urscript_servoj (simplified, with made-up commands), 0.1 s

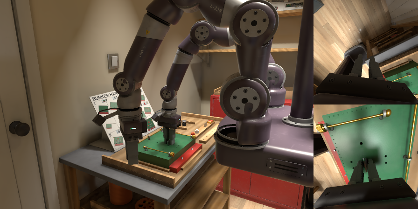R joints -16 29 40 88 0 23 106, 425 -84 83, 0 0 -100, 100 0 0, 18. L joints 16 -3 49 104 0 30 -147, 346 273 180, 0 0 -100, 76 -64 0, 22. Torso joints 775. Base. Camera -58 747 494, 53 -81 -24, -84 -54 -3
right: servoj([-0.2794, 0.5111, 0.6903, 1.5301, -0.0006, 0.4101, 1.8478])
right: rq_move(207)
left: servoj([0.2860, -0.0528, 0.8635, 1.8067, 0.0010, 0.5241, -2.5582])
left: rq_move(196)
set_torso([0.775])
set_base([0.000, 0.000, 0.0000])

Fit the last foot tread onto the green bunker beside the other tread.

right: servoj([-0.2816, 0.4880, 0.6836, 1.5426, -0.0013, 0.4271, 1.8504])
set_base([0.000, 0.000, 0.0001])
